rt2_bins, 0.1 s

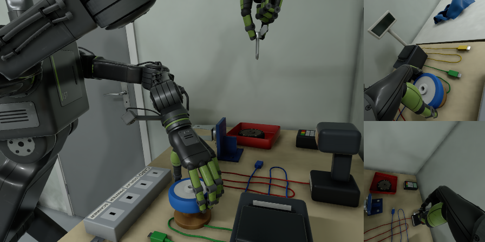R 608 -117 384, 0 0 -100, 94 34 0, 4, tips 15 33 124, 16 59 126, 7 45 62, -10 43 56, -22 42 51. L 405 -254 64, -1 0 -100, -43 90 0, 94, tips 15 10 123, 21 -100 126, 4 -99 126, -13 -96 122, -28 -97 106. Base. Camera 375 -684 351, 6 96 -28, 99 -8 -8

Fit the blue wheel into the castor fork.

0 128 128 128 128 128 128 255 128 128 128 128 128 128 128 128 128 128 128 128 128 128 128 128 128 131 128 128 128 45 128 128 128 128 128 128 128 128 128 128 128 128 128 128 128 128 128 128
